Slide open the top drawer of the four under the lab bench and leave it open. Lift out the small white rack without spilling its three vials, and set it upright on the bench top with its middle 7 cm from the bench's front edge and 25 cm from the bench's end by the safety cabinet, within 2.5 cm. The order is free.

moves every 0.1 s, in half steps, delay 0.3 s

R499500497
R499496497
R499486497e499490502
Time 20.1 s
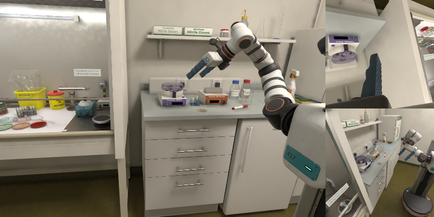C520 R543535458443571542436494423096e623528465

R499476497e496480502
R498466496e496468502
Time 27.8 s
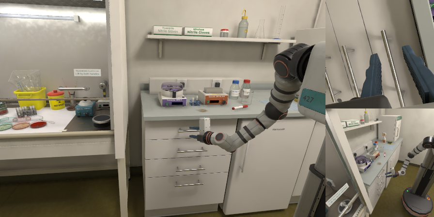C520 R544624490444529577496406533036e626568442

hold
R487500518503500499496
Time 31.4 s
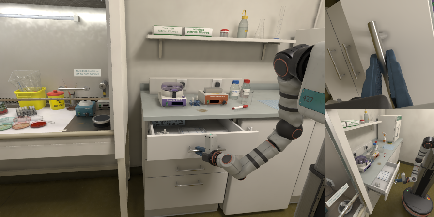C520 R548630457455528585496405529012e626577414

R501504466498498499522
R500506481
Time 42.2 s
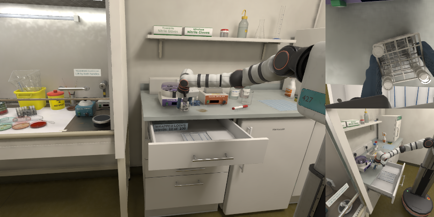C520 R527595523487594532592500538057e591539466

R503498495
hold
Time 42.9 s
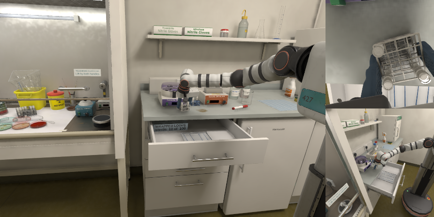C520 R528595523487594532592500538057e592538467

R502508497502500501500
R502506497
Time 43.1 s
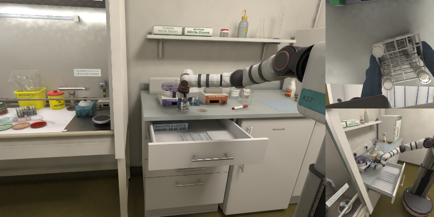C520 R528595523487594531592500538057e592539467

hold
hold
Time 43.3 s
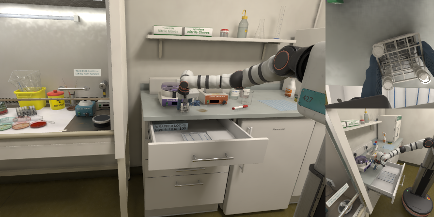C520 R528597523487594531592500538057e591540466

hold
R502500497499500502523
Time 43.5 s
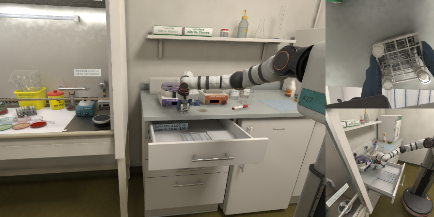C520 R528598523487594532592500538057e591540466

hold
R500500496
R496500495
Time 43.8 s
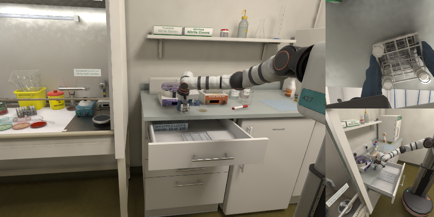C520 R528598523487594532592500538057e591540466

R492494493
R491486495500500500500
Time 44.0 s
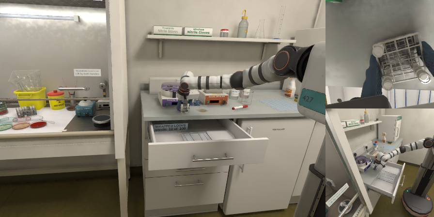C520 R528598523486594531592501538057e591540466

R493470496501502498500
R496458495499502497515
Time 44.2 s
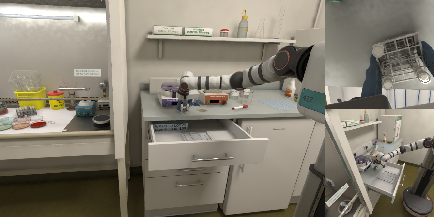C520 R528598522487594531592500538057e591541465

R495446492499500497500
R490438489
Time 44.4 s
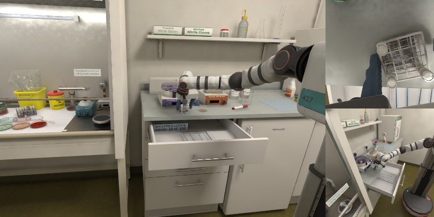C520 R526597522486594531592501538081e590541465

R481436482
R471436474
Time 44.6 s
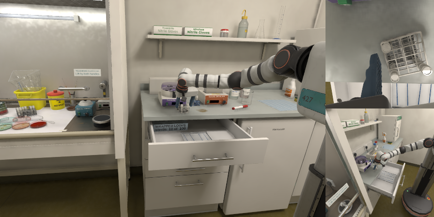C520 R525593522488594531593499538094e588540465

R471446471501500503500
R473458475
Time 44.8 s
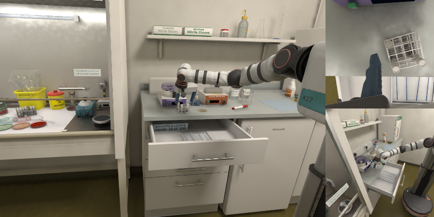C520 R524586521489594531593499538096e588537466

R486476485
R495494492499498502500
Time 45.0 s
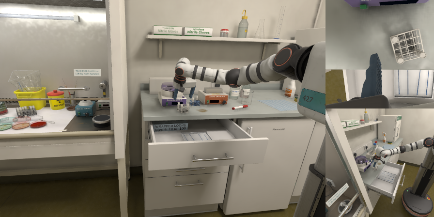C520 R521579519488594531593499538096e584537464

hold
hold
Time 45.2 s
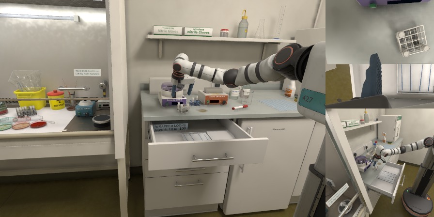C520 R518574516488594532593500538096e581537463

hold
R502498497
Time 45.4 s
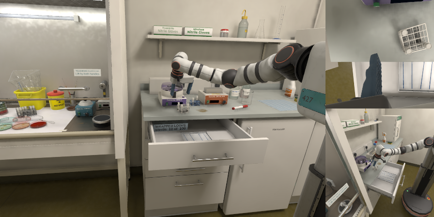C520 R517573515487594531592500538096e580537462

hold
hold
